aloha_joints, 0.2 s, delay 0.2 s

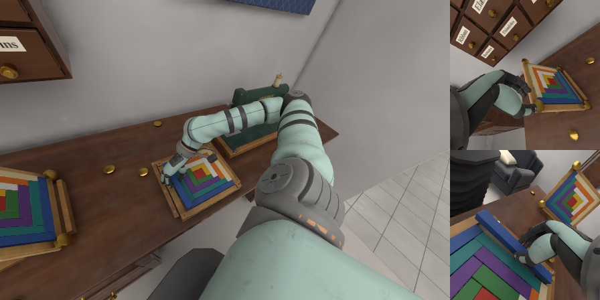R joints 43 89 -49 129 113 -48 -18, 374 -228 46, -10 3 -99, 29 96 0, 15, tips 13 25 104, 20 53 105, 5 52 105. L joints 98 66 -46 128 122 -128 126, 466 130 305, 0 0 -100, -100 0 0, 25, tips 12 -21 104, 20 -59 105, 5 -58 105. Torso joints 169. Base. Head -54 41. Camera 164 -78 523, 27 -60 -75, -79 -58 18
[1.702, 1.152, -0.809, 2.238, 2.129, -2.226, 2.192, 0.31, 0.012, -0.021, 0.104, 0.020, -0.059, 0.105, 0.005, -0.058, 0.105, 0.745, 1.553, -0.853, 2.259, 1.975, -0.844, -0.311, 0.18, 0.013, 0.025, 0.104, 0.020, 0.053, 0.105, 0.005, 0.052, 0.105, 0.169, 0.000, 0.000, 0.000, -0.949, 0.722]

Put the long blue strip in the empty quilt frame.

[1.702, 1.152, -0.809, 2.238, 2.129, -2.226, 2.193, 0.31, 0.012, -0.021, 0.104, 0.020, -0.059, 0.105, 0.005, -0.058, 0.105, 0.730, 1.544, -0.861, 2.261, 1.921, -0.822, -0.302, 0.00, 0.013, 0.039, 0.100, 0.019, 0.047, 0.103, 0.005, 0.045, 0.102, 0.169, 0.000, 0.000, 0.000, -0.949, 0.722]
